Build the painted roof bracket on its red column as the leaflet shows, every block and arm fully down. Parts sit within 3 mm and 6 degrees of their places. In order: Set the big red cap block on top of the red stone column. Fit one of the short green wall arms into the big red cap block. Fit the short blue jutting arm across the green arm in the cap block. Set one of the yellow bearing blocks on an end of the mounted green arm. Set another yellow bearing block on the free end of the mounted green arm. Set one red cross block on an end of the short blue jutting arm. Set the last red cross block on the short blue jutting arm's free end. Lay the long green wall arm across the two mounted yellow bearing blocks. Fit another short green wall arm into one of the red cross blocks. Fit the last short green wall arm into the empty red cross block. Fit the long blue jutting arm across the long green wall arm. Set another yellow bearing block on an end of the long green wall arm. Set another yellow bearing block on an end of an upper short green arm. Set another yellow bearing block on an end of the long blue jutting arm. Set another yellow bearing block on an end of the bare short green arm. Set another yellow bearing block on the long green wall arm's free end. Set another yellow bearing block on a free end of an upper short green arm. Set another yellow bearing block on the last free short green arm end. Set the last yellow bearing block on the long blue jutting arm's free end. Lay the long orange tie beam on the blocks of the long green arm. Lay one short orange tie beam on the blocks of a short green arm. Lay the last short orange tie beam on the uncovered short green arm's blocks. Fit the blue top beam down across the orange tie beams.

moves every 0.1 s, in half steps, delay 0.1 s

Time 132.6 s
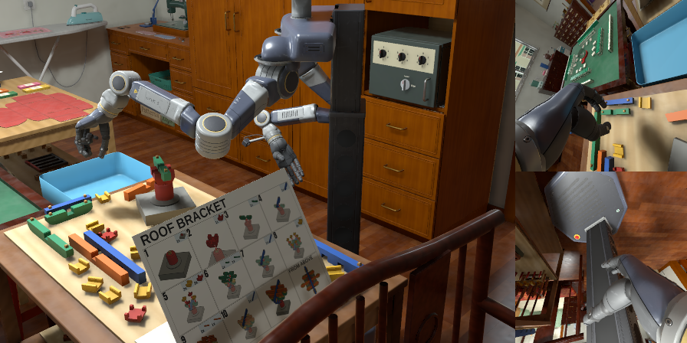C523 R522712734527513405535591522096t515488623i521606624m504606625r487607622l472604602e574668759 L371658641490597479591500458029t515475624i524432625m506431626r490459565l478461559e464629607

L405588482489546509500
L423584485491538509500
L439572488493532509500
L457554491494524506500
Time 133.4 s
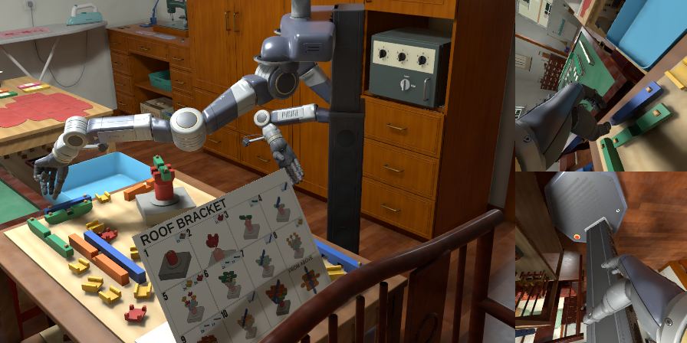C523 R522712734527513405535591522096t515488623i521606624m504606625r487607622l472604602e574667759 L344682636474594478565500424029t515475624i524432625m506431626r490459565l478461559e449632625

hold
L504506500m500501500
L504516500t500495499i500503499m500503499
L504526502t500498500i500501500m500502500
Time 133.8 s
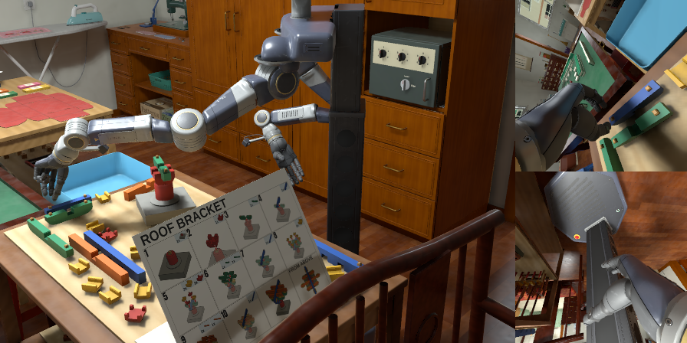C523 R522712734527513405535591522096t515488623i521606624m504606625r487607622l472604602e574667759 L345683636474594478565500424028t515475624i524432625m506432626r490459565l478461559e450633626

L502532502t500495499i500503499m500502499
L502532502t501492498i499504499m500504498r500500498l501499498
L502528502t500501500i500500501m500499500r500501501l501500500
L504520502i500498501
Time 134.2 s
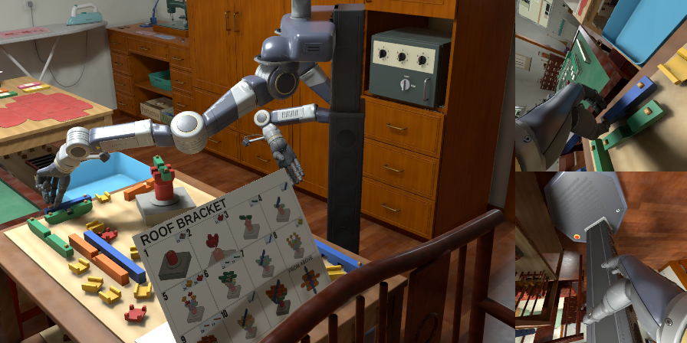C523 R522712734527513405535591522096t515488623i521606624m504606625r487607622l472604602e574667759 L345690636474594478565500424018t516468623i523436624m506436624r490459565l479461559e449636628

L504516502t500506502l500500501
L502508502t500503501
L502502502
hold
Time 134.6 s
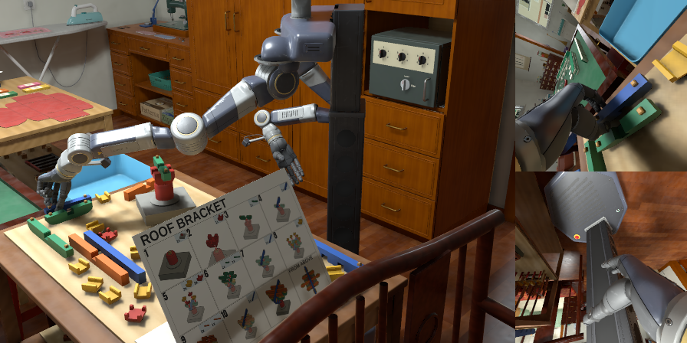C523 R522712734527513405535591522096t515488623i521606624m504606625r487607622l472604602e574667759 L345694636474594478565500424026t515474624i524433626m506433625r490460566l479461559e449637629

L502498500
hold
hold
Lt500496500i500505500m500504500
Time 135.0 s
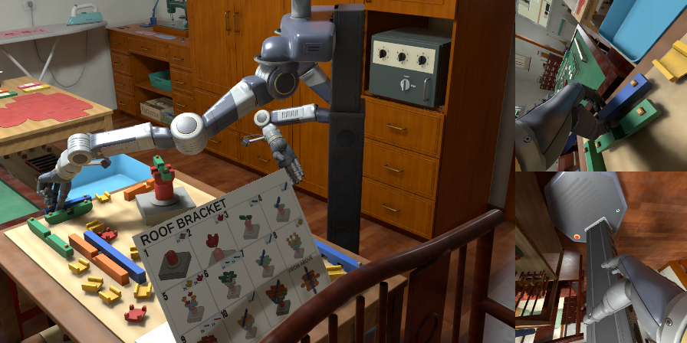C523 R522712734527513405535591522096t515488623i521606624m504606625r487607622l472604602e574667759 L345694636474594478565500424026t515474624i524433626m506433625r490460566l479461559e449636629

Lt500495500
Lt500495500i500506500m500505500
Lt500496500i500506500m500505500
Lt500501500i500501500m500502500
